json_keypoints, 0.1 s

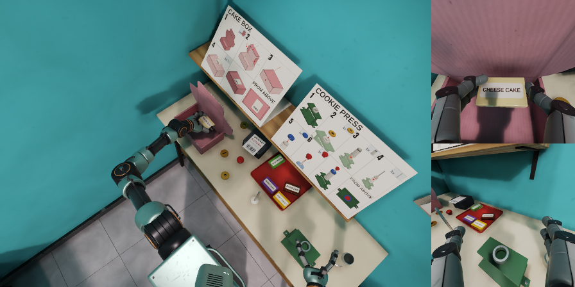R 470 -169 1033, 81 47 -34, 50 -87 0, 126, tips 0 -75 146, 12 74 147, -12 74 147. L 567 594 945, 77 0 -64, -7 -99 -9, 67, tips 0 44 145, 12 -33 146, -12 -47 147. Base. Camera 91 46 2238, 30 30 -91, 74 -68 2
{"right": {"points": [372.6, -225.6, 1074.7, 433.7, -106.0, 1033.4, 506.7, -232.6, 1033.2], "thumb": [0.0, -74.9, 145.6], "index": [11.5, 73.7, 146.7], "middle": [-11.5, 73.7, 146.7]}, "left": {"points": [475.3, 593.5, 1022.2, 564.0, 550.3, 941.2, 570.3, 637.2, 949.0], "thumb": [0.0, 44.2, 145.5], "index": [11.5, -33.4, 146.0], "middle": [-11.5, -47.3, 146.7]}, "base": [0.0, 0.0, 0.000]}

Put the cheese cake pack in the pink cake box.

{"right": {"points": [373.0, -225.5, 1074.5, 434.1, -105.9, 1033.3, 507.0, -232.5, 1033.0]}, "left": {"points": [479.9, 593.8, 994.5, 569.3, 558.0, 914.3, 574.4, 630.0, 920.7], "thumb": [0.0, 34.0, 144.8], "index": [11.5, -33.3, 146.1], "middle": [-11.5, -31.3, 145.7]}, "base": [0.0, 0.1, 0.000]}
